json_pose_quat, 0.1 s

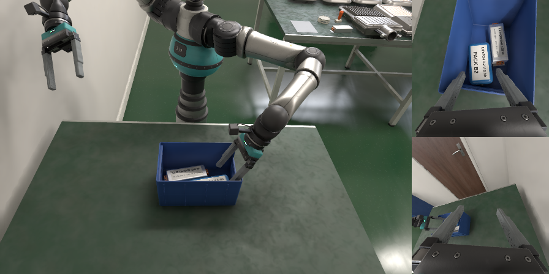R 563 93 328, 41 75 -52, 60 -65 -47, 80. L 333 460 79, 43 -26 -87, -53 -85 -1, 74. Camera 793 753 737, -56 -46 -69, -68 73 7
{"right": {"position": [0.563, 0.093, 0.328], "rotation": [0.358, -0.846, -0.213, -0.332], "gripper": 0.080}, "left": {"position": [0.333, 0.460, 0.079], "rotation": [0.068, 0.928, -0.268, 0.251], "gripper": 0.074}}

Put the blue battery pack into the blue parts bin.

{"left": {"position": [0.333, 0.457, 0.122], "rotation": [0.071, 0.927, -0.268, 0.253]}}
